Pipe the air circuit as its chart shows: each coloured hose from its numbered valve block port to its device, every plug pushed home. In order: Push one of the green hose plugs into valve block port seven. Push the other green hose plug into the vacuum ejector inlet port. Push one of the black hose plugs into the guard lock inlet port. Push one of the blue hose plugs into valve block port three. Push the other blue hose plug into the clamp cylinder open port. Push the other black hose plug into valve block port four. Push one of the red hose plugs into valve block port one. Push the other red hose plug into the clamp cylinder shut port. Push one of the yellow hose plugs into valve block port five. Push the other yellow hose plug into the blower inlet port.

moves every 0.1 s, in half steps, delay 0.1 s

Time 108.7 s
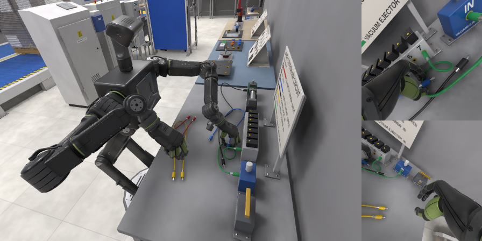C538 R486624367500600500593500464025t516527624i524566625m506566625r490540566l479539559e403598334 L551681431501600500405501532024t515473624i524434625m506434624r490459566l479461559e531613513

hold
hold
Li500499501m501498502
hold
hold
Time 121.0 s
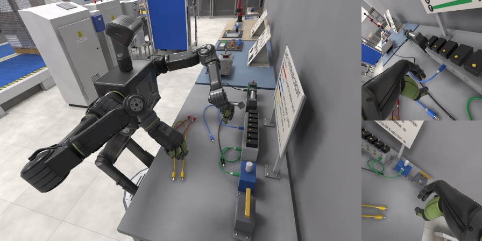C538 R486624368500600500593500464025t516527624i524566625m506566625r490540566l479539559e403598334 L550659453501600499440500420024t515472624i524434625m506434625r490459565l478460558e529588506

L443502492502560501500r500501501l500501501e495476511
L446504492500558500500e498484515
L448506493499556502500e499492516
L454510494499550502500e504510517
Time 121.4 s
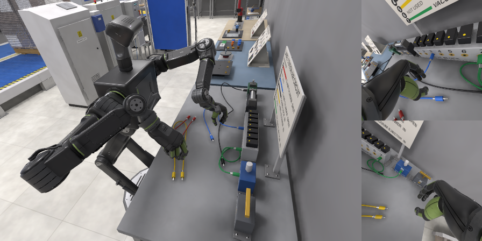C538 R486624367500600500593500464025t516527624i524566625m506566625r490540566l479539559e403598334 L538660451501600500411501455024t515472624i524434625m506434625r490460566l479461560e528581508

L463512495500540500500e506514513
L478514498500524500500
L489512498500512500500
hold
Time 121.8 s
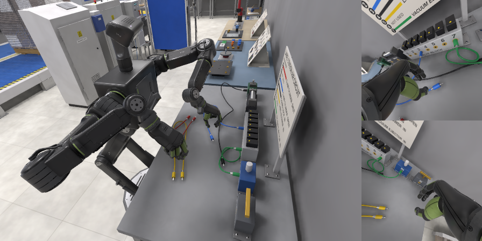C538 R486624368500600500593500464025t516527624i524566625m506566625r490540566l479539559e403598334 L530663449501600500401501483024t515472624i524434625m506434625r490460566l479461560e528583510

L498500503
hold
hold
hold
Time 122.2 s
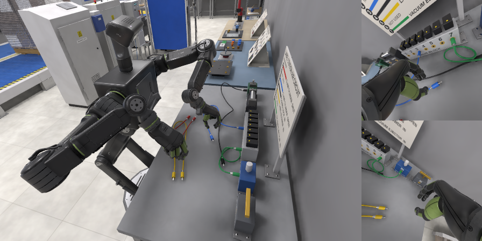C538 R486624367500600500593500464025t516527624i524566625m506566625r490540566l479539559e403598334 L530664449501600500401501485024t515472624i524434625m506434625r490460566l479461560e529584510

L499508502
L499520502
L499536502
L499546502500498500500
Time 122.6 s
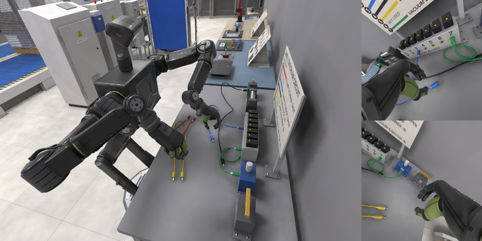C538 R486624367500600500593500464025t516527624i524566625m506566625r490540566l479539559e403598334 L530666449500600500401501485024t515472624i524434625m506434625r490460566l479461560e529585510

L496550502
L496548502498498499500
L499540502
L499528502
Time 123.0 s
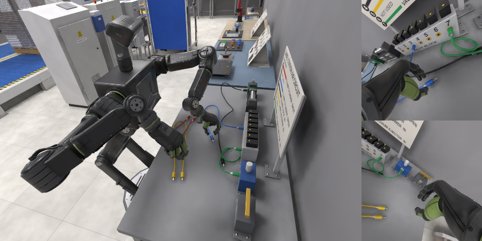C538 R486625367500600500593500464025t516527624i524566625m506566625r490540566l479539559e403598334 L530678449500600500401501483024t515472624i524434625m506434625r490460566l479461560e530594506

L498516503
L499506502
L499502502
hold
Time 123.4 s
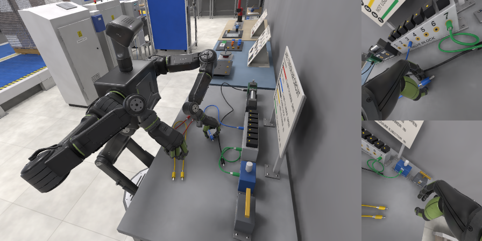C538 R486624368500600500593500464025t516527624i524566625m506566625r490540566l479539559e403598334 L530681449501600500401501483024t515472624i524434625m506434625r490460566l479461560e530595505

hold
hold
Lt500501501
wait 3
L499500502t500495500i500504500m500505500
L500498500
Lt500494500i500504500m500505500
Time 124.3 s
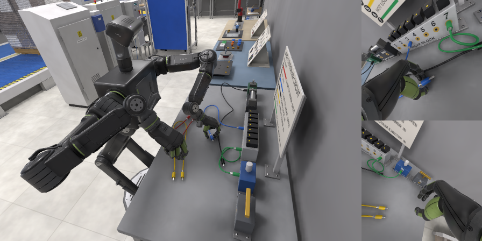C538 R486624367500600500593500464025t516527624i524566625m506566625r490540566l479539559e403598334 L530681449501600500401501483022t515472625i524435625m506435625r490460566l479461560e530595506

L500500500500500500500t500494500i500504500m500505500
Lt500495500i500504500m500505500
Lt500499499i500504500m500500499
Lt501490497i499503499m500504498r500500499l500500499
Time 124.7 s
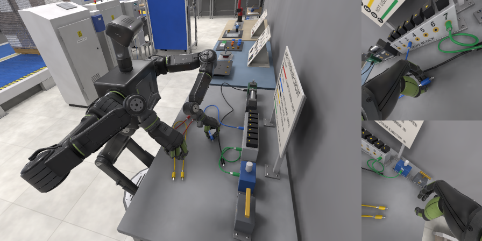C538 R486624367500600500593500464025t516527624i524566625m506566625r490540566l479539559e403598334 L530681449500600500401500483012t514467625i524439625m506440626r490460566l479461560e530595505

Lt502482493i499506497m499508496r500500497l501500497
Lt503475490i498509496m499512495
L500498504t503477491i498510496r500500497l501499497
L500490504i498511496r500500497l501500497
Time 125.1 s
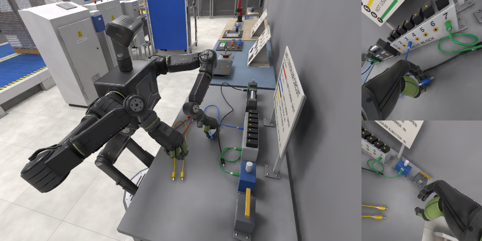C538 R486625367500600500593500464025t516527624i524566625m506566625r490540566l479539559e403598334 L530681449500600500401500483009t515464624i524439625m506441625r491460564l479461557e530596505

L498478503l500500498
L498456503r500500497l500500498
L500436504
L502422511500498500500r499500497l500499498
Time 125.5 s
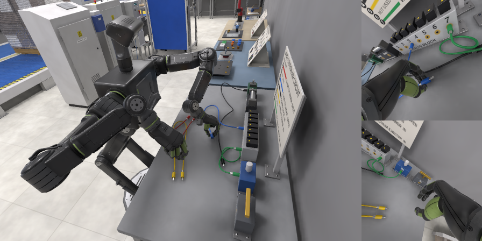C538 R486625367500600500593500464025t516527624i524566625m506566625r490540566l479539559e403598334 L530677449500600500401500483009t515464624i524440625m506441625r491460560l479461555e530592507

L509420523500494500500
L522442547500482500500
L537468571500470500500t502479492r500499499l500499499
L548492592500464500500
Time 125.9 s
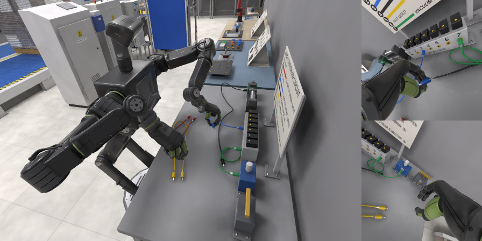C538 R486624367500600500593500464025t516527624i524566625m506566625r490540566l479539559e403598334 L532661454501600500403501476009t515464624i524440625m506441625r490460558l479460553e529583515

L553504603500460500500e493498578
L555510607500456500500r500499499l500499499
L554510606500456500500
L554510606502456501500
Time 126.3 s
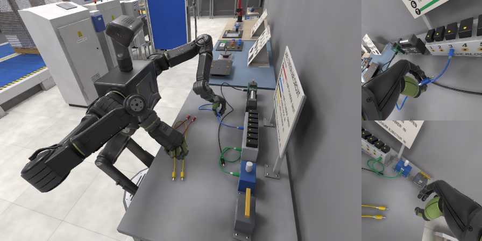C538 R486624368500600500593500464025t516527624i524566625m506566625r490540566l479539559e403598334 L545662478500600499416500445009t515464624i524440625m506441625r490459557l478458551e526584536

L555510607501456498500r500498499
L555510607501456498500
L555510607500456500500
L555510604500458500500e481510545
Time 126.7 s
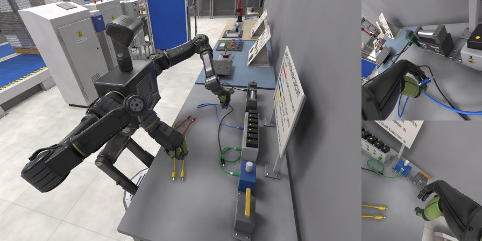C538 R486624368500600500593500464025t516527624i524566625m506566625r490540566l479539559e402598334 L557665501500600500439500421009t515464624i524440625m506441625r490457556l478458551e522588550

L554510601501458498500
L558512584501464498500
L559516559501474498500
L559516526501484498500
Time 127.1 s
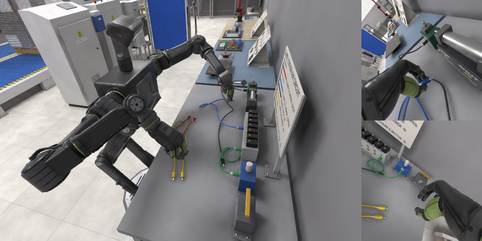C538 R486624368500600500593500464025t516527624i524566625m506566625r490540566l479539559e403598334 L568667519500600499462499407009t515464624i524440625m506441625r490457556l478458551e520590555

L556514502500492500500
L540508490
L523502491
L509498497
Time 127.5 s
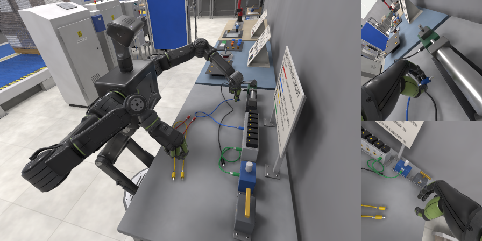C538 R487625368500600500593500464025t516527624i524566625m506566625r490540566l479539559e403598334 L580671522500600499470499405009t515464624i524440625m506441625r490457556l478458551e523593549

hold
hold
hold
hold
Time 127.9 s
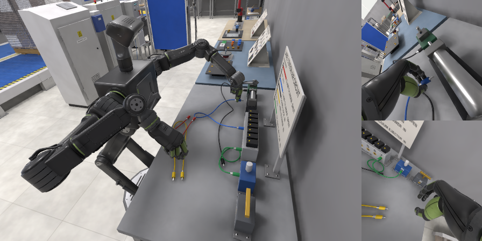C538 R486624368500600500593500464025t516527624i524566625m506566625r490540566l479539559e402598334 L582671522500600499470500405009t515464624i524440625m506441625r490457556l478458551e524593548

hold
L498498499
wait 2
Lt501479492i498512496m500510495
hold
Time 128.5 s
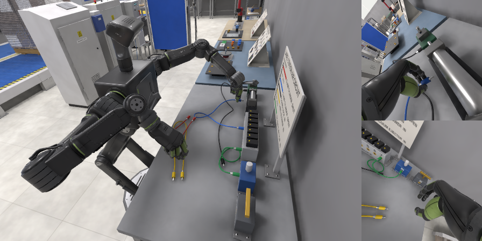C538 R486624368500600500593500464025t516527624i524566625m506566625r490540566l479539559e403598334 L582671521500600499470500405009t515464624i524440625m506441625r490457556l478458551e524593548

hold
hold
L508498495502494504500
L514496493503488507500
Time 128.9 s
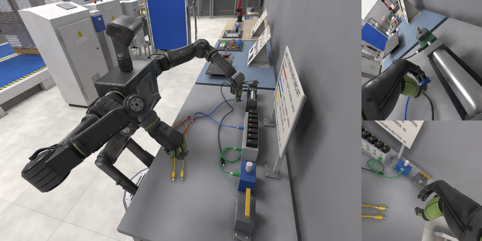C538 R486624368500600500593500464025t516527624i524566625m506566625r490540566l479539559e403598334 L582671522500600500470500405009t515465624i524440625m506441625r490457556l478458551e524593548

L514498493502490504500
L512498496
L508498498
L507496500
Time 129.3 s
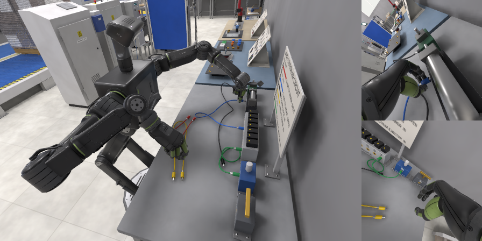C538 R486625368500600500593500464025t516527624i524566625m506566625r490540566l479539559e403598334 L585671520497600501476500403009t515465624i524440625m506441625r490457556l478458551e526594542

L507498500
L507498497
L507498497
L507496497
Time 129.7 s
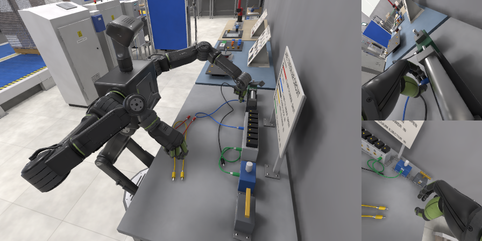C538 R486624368500600500593500464025t516527624i524566625m506566625r490540566l479539559e403598334 L587671520497600501476501403009t515464624i524440625m506441625r490457556l478458551e527595541

hold
hold
L502498497
hold
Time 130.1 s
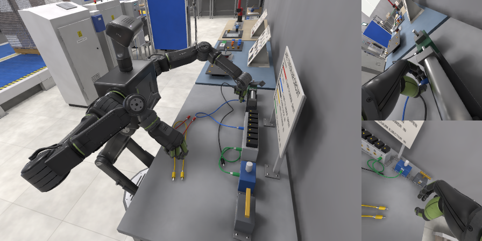C538 R486624368500600500593500464025t516527624i524566625m506566625r490540566l479539559e403598334 L587671520497600501476501403009t514464624i524440625m506441625r490457556l478458551e527595540

Lt502475490i497514494m500512494
L509496494498502496500t505462480i496521490m499519490r499500501
L513496491497502493500t505459477i496523489m499521488
L514494490493500493500
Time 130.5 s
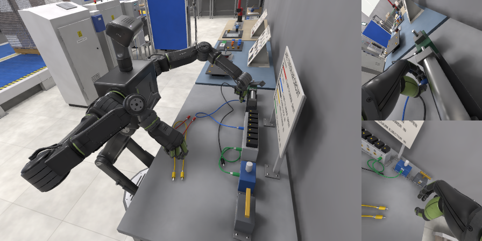C538 R486624368500600500593500464025t516527624i524566625m506566625r490540566l479539559e403598334 L588671519499600501476500403008t514464624i523440625m506441625r490457556l478458551e527595540

L514494490490500494500r500500499
L515494488484502495500t508457474i496522490m500522488
L517494485482502498500
L518494483484502499500
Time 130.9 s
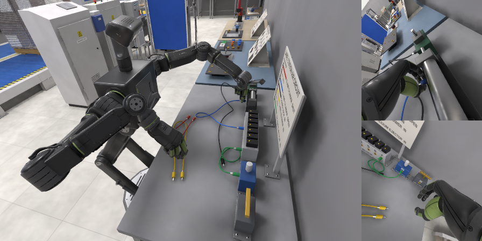C538 R486624368500600500593500464025t516527624i524566625m506566625r490540566l479539559e403598334 L589671519500600492477492403008t513463623i524440625m505441625r490457556l478458551e527596542

L519494481
L514494478507504493500
L512494474522504488500
L512494477526504488500
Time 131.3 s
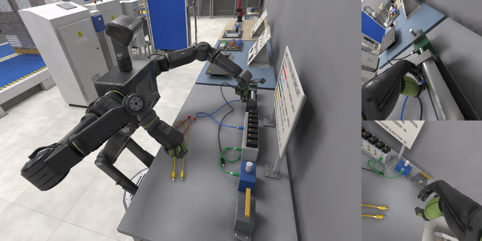C538 R486624368500600500593500464025t516527624i524566625m506566625r490540566l479539559e403598334 L589671518502600497477498403007t514462623i525438626m505440626r490457556l478458551e527596539

L516496482523504491500
L516496489506504494500
L517496496491504496500
L517496496489504498500
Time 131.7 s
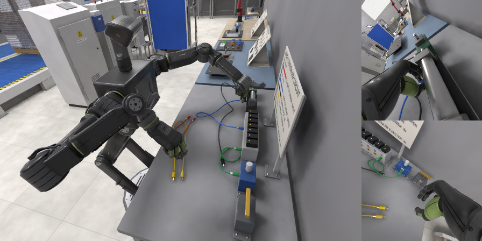C538 R486624368500600500593500464025t516527624i524566625m506566625r490540566l479539559e403598334 L590671518504600506477507403007t513461623i525438626m505440626r490457556l478458551e529596536

hold
hold
L508496495496502500500t508459476
L500496500492502502500t506470485i496518493m500518490r500501502l500501501
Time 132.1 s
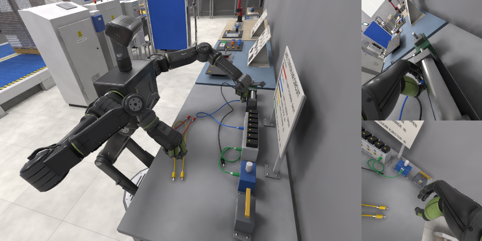C538 R486624368500600500593500464025t516527624i524566625m506566625r490540566l479539559e403598334 L589671518503600502476503403007t514461623i525439626m505440626r490457556l478458551e528596538

L498496503495502504500t502492496i498505497m501504496r500502507l501501503
L496496502498502503500t501509501i499496500m501495499r500502506l501503506
L496490502499502502500t500511501i499495500m500493500l501502507
L495480504t500511501i499496500m500494500r500500502
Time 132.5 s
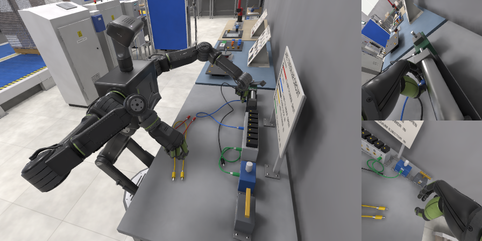C538 R487625368500600500593500464025t516527624i524566625m506566625r490540566l479539559e403598334 L589671519501600500476500403014t515466623i524436625m506437625r490460562l479461556e528595540

L487468506500504500500t500506501m500497500r500500502e490474515
L479458508500508500500t500501500r500500502l500500501
L463454505500510500500m500501500r500500502
L449458494500514500500i500501500r500500502
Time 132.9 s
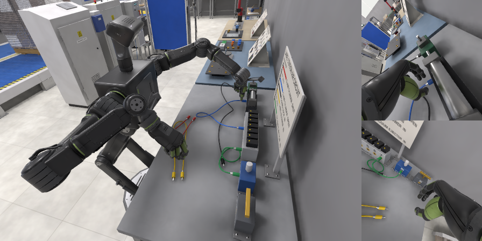C538 R486624368500600500593500464025t516527624i524566625m506566625r490540566l479539559e402598334 L584662520501600500470500404025t515473624i523433625m506433625r490460565l478461559e524589546

L444470464500524500500
L444484436502532501500
L447492412502540501500
L450500397499542502500
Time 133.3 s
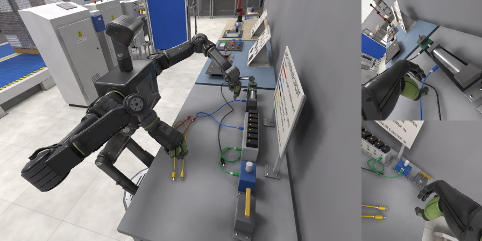C538 R486624368500600500593500464025t516527624i524566625m506566625r490540566l479539559e403598334 L573658507501600501449501414024t515473624i523434625m506434625r490460566l478461559e523585547

L450502392499544502500
L450502392500544500500
L449502394500544500500e514488440
L449502394499544502500e513488435
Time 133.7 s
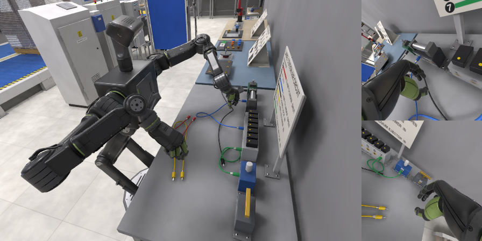C538 R486625368500600500593500464025t516527624i524566625m506566625r490540566l479539559e403598334 L564659486501600501427501432024t515473624i523434625m506434625r490460566l478461559e525584539

L451502395499544502500
L450502397497544501500
L451502395498544499500
L451502395500544500500
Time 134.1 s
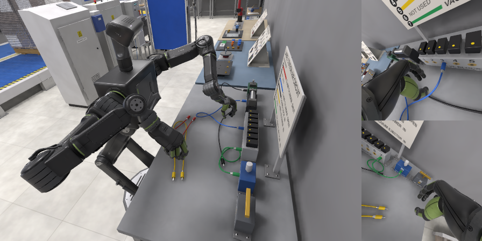C538 R486625367500600500593500464025t516527624i524566625m506566625r490540566l479539559e402598334 L553660462501600500408501460024t515473624i523434625m506434625r490460566l478461559e528582525

L451502395499544502500
L452504400497542501500
L458508414498536499500
L467512433498530499500
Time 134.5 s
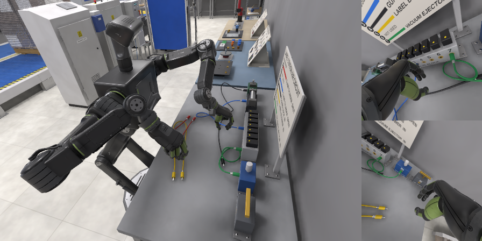C538 R486625367500600500593500464025t516527624i524566625m506566625r490540566l479539559e403598334 L543661439500600500400501491024t515473624i523434625m506434625r490460566l478461559e528583509

L480512461499518502500
L491510485499508502500
L497506498
hold
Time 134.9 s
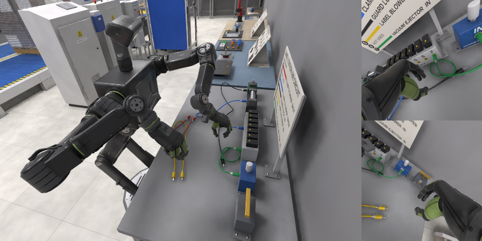C538 R486625367500600500593500464025t516527624i524566625m506566625r490540566l479539559e403597334 L539664431500600501400500503024t515473624i523434625m506434625r490460566l478461559e528586502

L499498502498500499500
hold
hold
hold
hold
